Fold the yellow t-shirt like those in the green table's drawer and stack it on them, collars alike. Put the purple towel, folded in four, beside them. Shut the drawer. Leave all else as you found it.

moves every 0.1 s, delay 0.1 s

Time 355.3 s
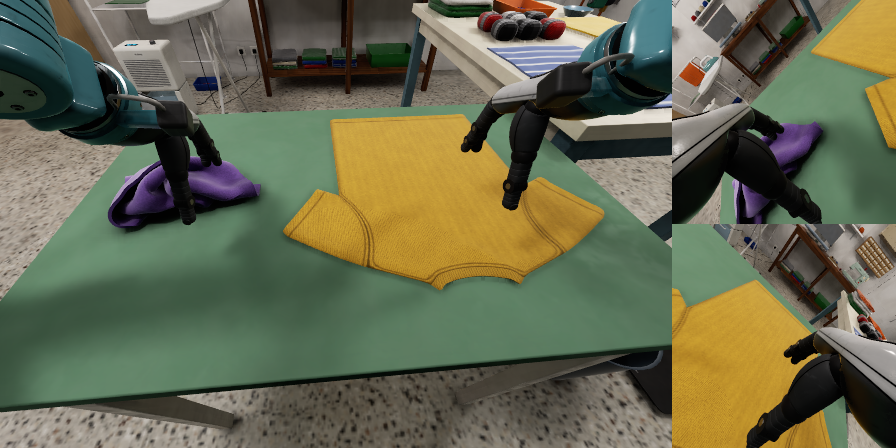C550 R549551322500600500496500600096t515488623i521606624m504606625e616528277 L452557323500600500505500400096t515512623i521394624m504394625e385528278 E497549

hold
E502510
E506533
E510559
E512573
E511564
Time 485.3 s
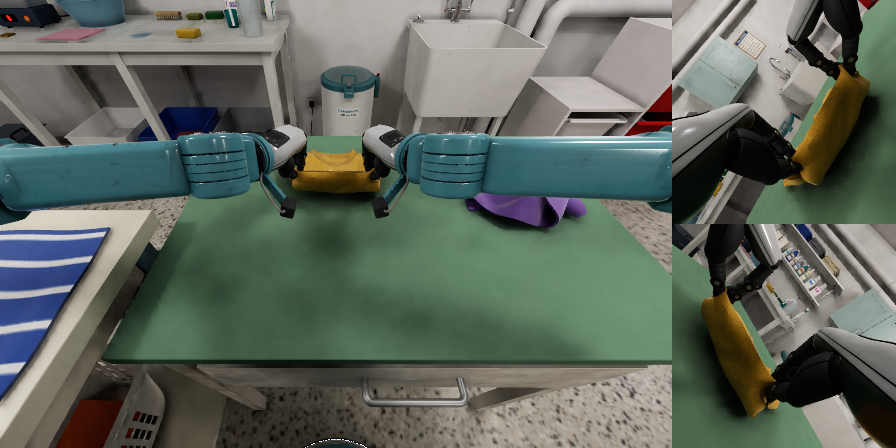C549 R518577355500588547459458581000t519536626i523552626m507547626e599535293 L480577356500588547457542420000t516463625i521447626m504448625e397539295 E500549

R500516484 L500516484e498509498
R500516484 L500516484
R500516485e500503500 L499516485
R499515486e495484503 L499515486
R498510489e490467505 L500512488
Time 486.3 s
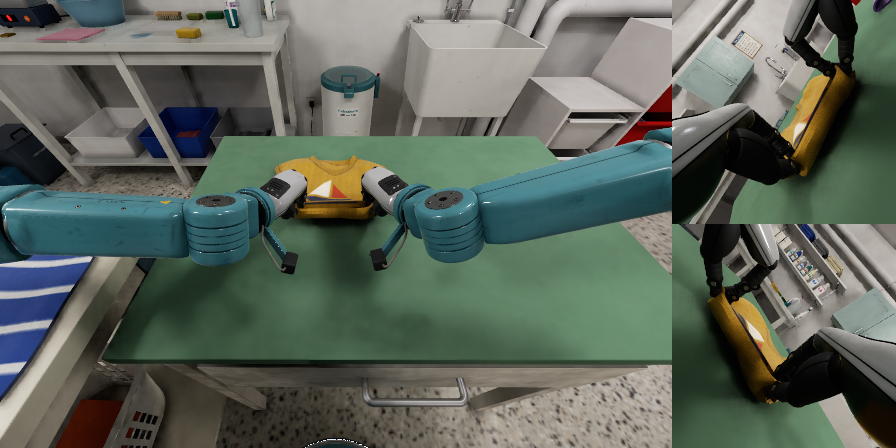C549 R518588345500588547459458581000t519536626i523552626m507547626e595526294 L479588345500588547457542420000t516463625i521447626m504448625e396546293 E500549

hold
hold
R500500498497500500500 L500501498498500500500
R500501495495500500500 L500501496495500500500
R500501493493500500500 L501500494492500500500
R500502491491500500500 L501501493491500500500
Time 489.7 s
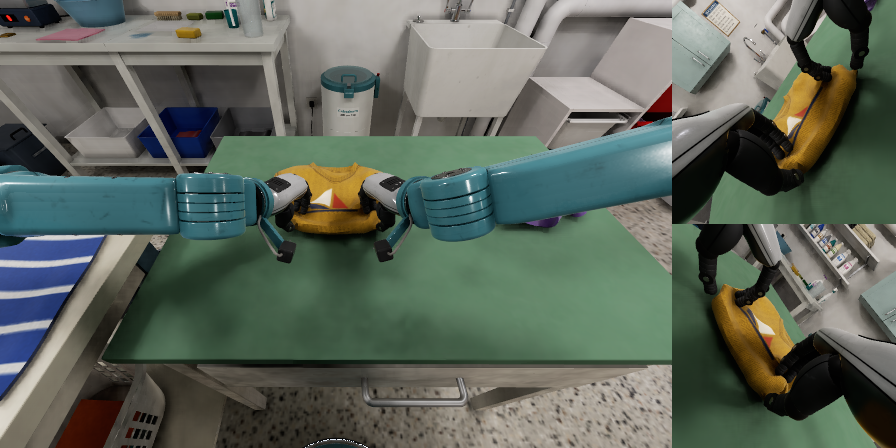C549 R518589338500597526459477588027t515526624i521568625m504568625e596522293 L480589338500597526457524413027t515474624i521432626m504433625e396542294 E500549

R500499490 L499499490
R500498485501500500500 L499498485
R501496483500500500500 L499496482499500500500e497494499
R503490487497500500500 L497490487496500500500
R505484494494500500500 L495484494493500500500
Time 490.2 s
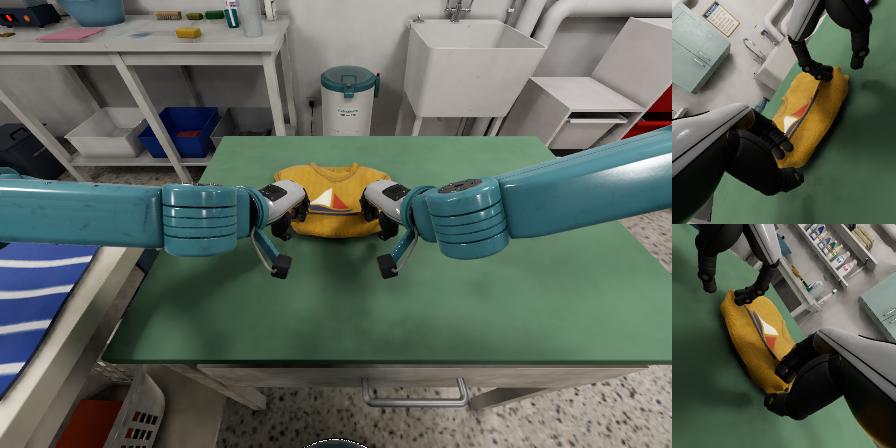C549 R518587331500597525459478588026t515526624i521567625m504567625e597520291 L479587331500597524457522412027t515474624i521433626m504433625e394539293 E500549

R505481499492500500500 L494481500492500500500
R506481503492500500500e505479490 L494480503492500500500
R507480504492500500500 L493480504492500500500
R507480504492500500500 L493480504492500500500
R506480504492500500500 L494480504492500500500
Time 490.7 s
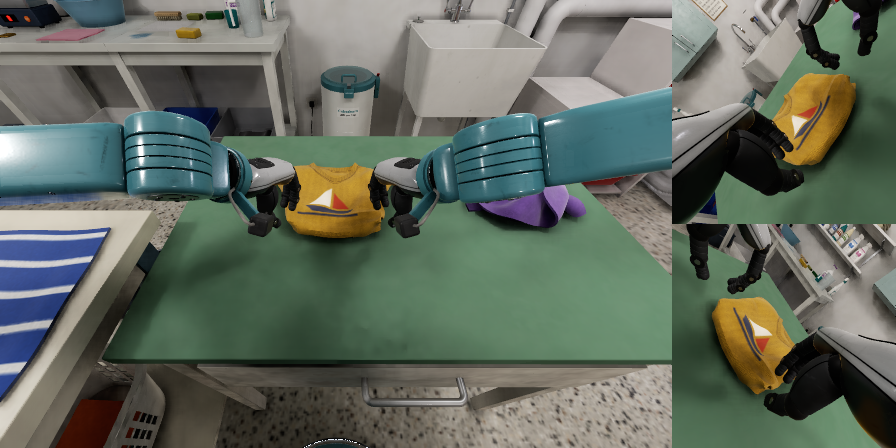C549 R522577331500599510459491591026t515526624i521567625m504567625e600511286 L475577332500600509457509410027t515474624i521433626m504433625e392532291 E500549

R506480504492500500500 L494480504492500500500
R505484503494500500500 L495484503494500500500
R503490502496500500500 L497489502496501500500
R502495501 L499495501
hold
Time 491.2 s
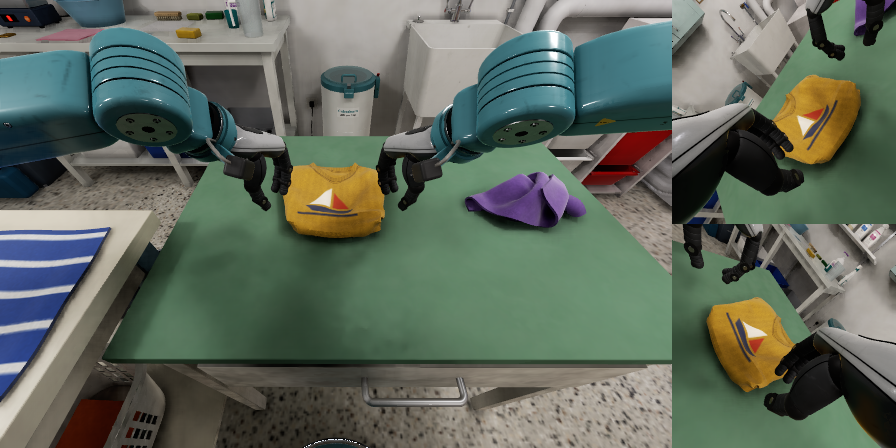C549 R524570332500600501459499591026t515526624i521567625m504567625e602507283 L473569333500600500456500410027t515474624i521433626m504433625e392528290 E500549

L500500500
hold
R500501501t500497500i500503500m500504500 L500500501500499500500t500502500i500498500m500498500
R500502508500501500500 L499502509500498500500t500503500i500497500m500496500
R501503517499503500500 L497504519500497500500m500497500
R503505527499504500500 L496506529500496500500
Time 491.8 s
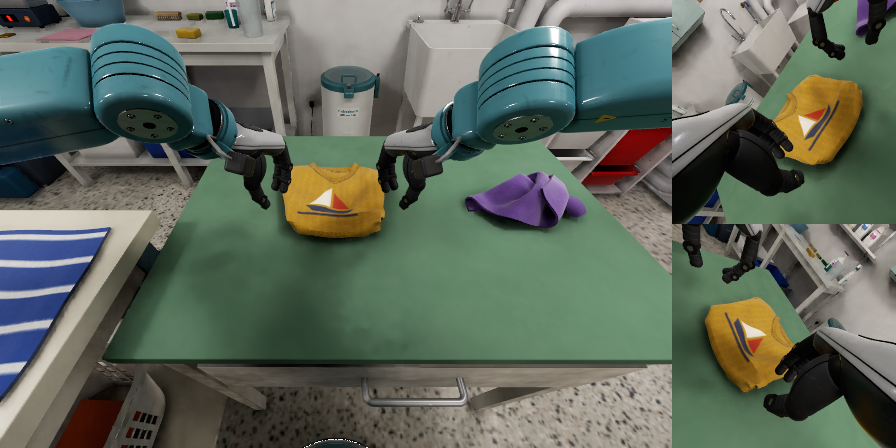C549 R524570335500600501460499592032t515524624i521570625m504570625e600508285 L473570336500600500458500409031t515476624i521431626m504430625e393529291 E500549

R504507533500505500500 L495506536500495500500e510501508
R504507536500505500500e487505511 L495507539500495500500e512501509
R504507536500505500500e484504512 L495506539501495500500
R503506536501505500500 L495507538501494501500
R503508535501505500500 L495508538501494500500
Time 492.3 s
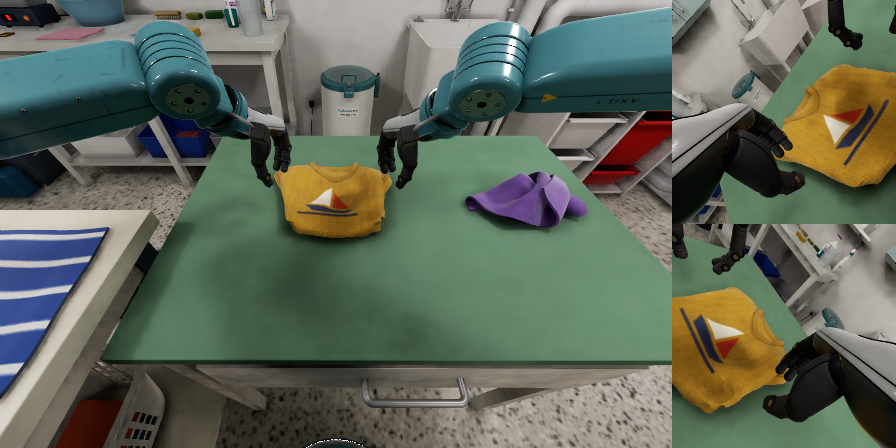C549 R526573353500600499468501595033t515523624i521570625m504571625e593511291 L471573355500600499466499406033t515477624i521430626m504429625e400530296 E500549

R504511535500505500500 L496511538501495500500
R503514535500505500500 L496514537501496500500
R501519532 L497519533501497500500
R501524529 L499524530
R501521522 L500522522
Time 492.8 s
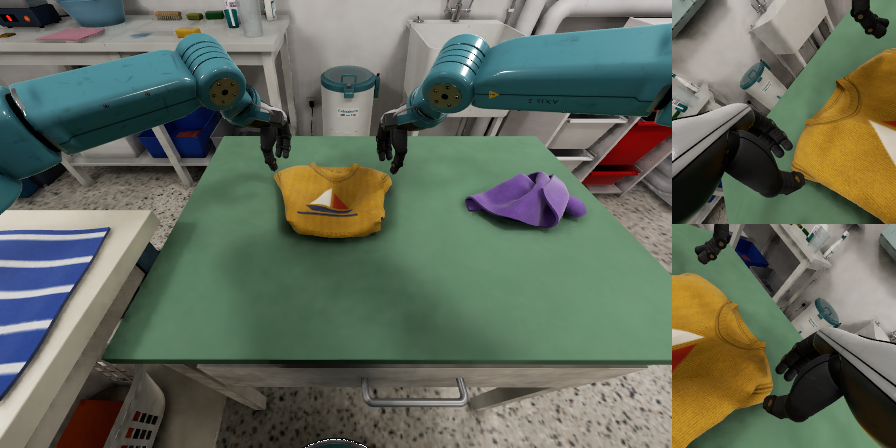C549 R528581371500600498475502597033t515523624i521570625m504571625e584520298 L469581374500600499474499404033t515477624i521430626m504429625e410536301 E500549

R500515514 L500515514
R499507506 L500506507
L500502502
hold
R501500500
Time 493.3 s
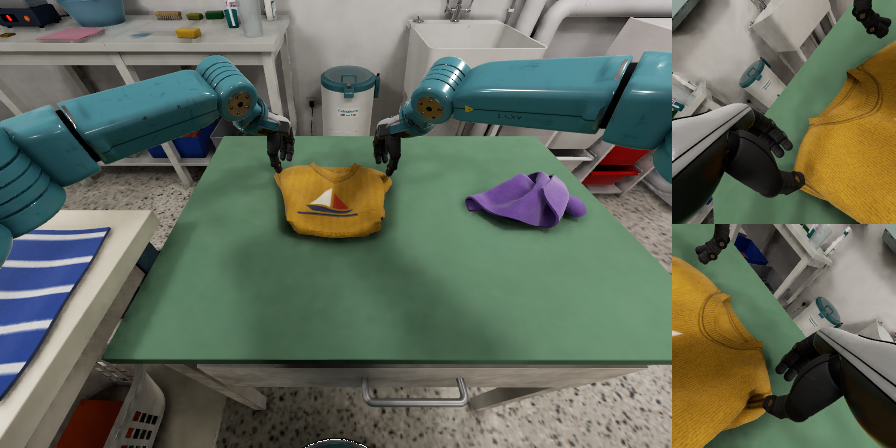C549 R528587376500600499475501597033t515523624i521570625m504571625e582523300 L469586380500600500474500404033t515477624i521430626m504429625e413538302 E500549

L500501500
R500505500 L500505500
R500510500 L500509500
R500512500 L500511500
R500511500 L500512500
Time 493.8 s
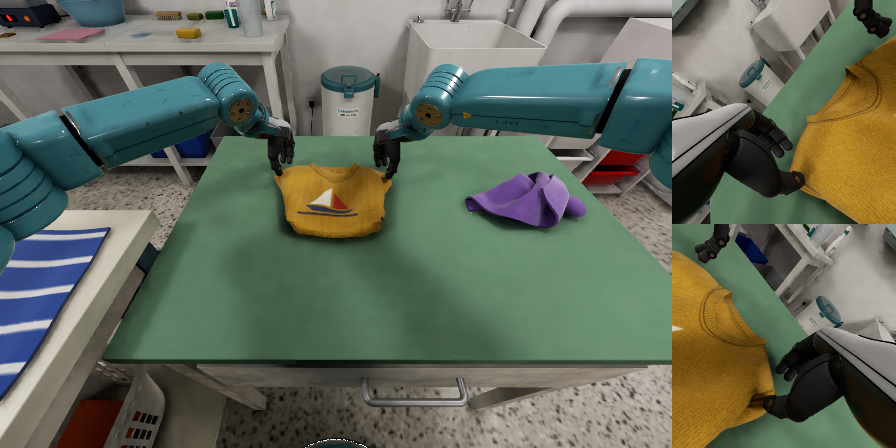C549 R528590376500600499475501597033t515523624i521570625m504571625e582525300 L469590380500600500474500404033t515477624i521430626m504429625e413540302 E500549

R500508500 L500509500
R500505500 L500505500
R500503500 L500503500
L500503500
R500501500 L500504500
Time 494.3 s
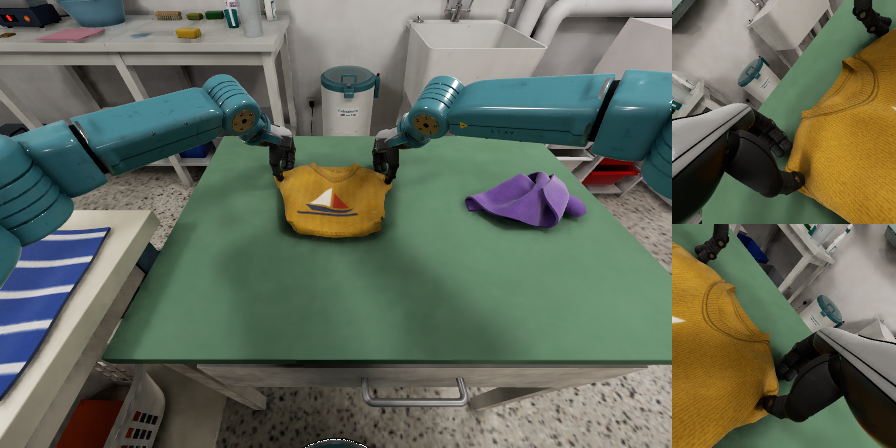C549 R528593376500600499475501597033t515523624i521570625m504571625e581526300 L469593380500600500474500404033t515477624i521430626m504429625e413541302 E500549

R500502500 L500504500
L500504500
R500502501
R500502501t500499500
R500503500
L500504500t501501500
Rt500499501
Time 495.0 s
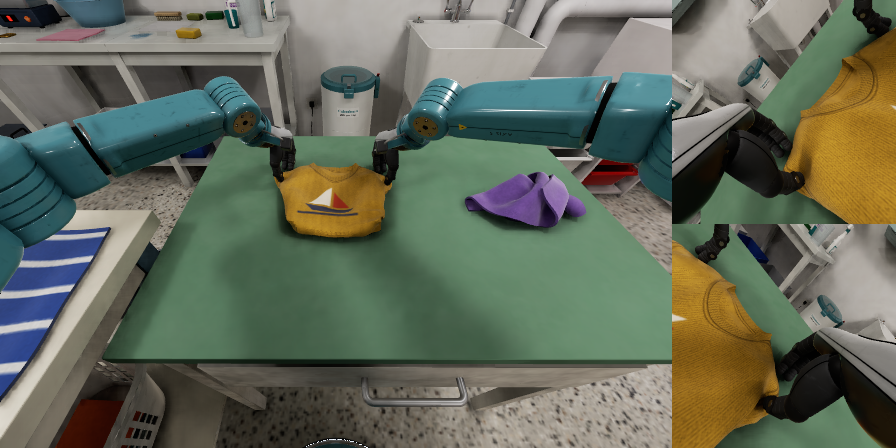C549 R528593376500600499475501597033t515523624i521570625m504571625e581526300 L469593380500600500474500404033t514477624i521430626m504429625e414542302 E500549

R500503501
hold
R500504500 Lt502500501
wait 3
Rt500503500i500499500m500498500 Lt501497500i500503500m500503500
R501504499t500506499i500496500m500496500 L499505499t501494500i500506500m500505500
R501504498m500496500 L499504498i500506500m500505500
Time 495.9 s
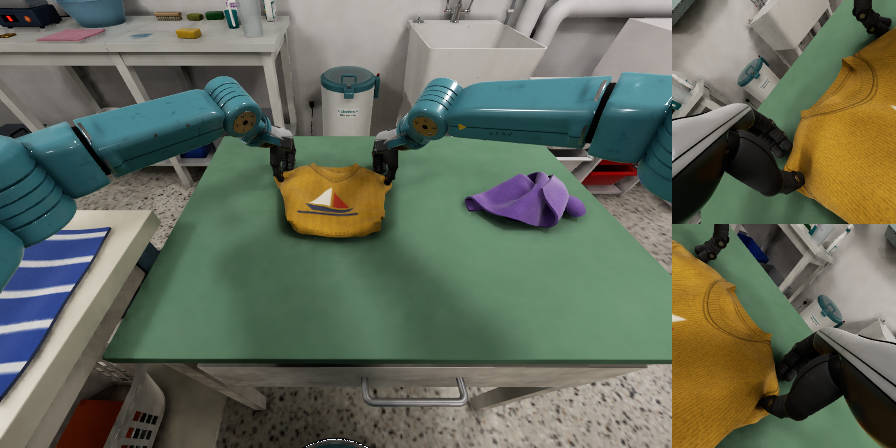C549 R528593376500600499475501597030t515525625i521569625m504569625e581527301 L469593380500600500474500404028t514475625i521432626m504432625e413542302 E500549

R501504498t501505500i500496500m500496500 L499504497t501494500i500506500m500505500
R501503498i500496500m500496500 L499505497t500494500i500506500m500505500
R502503498t500504500i500496500m500496500 L499505497t500494500i500506500m500505500
R502504498t500504500i500496500m500496500 L499504498t501494500i500507500m500506500
R501504497t500504500i500496500m500496500 L499505498t501493500i500507500m500506500
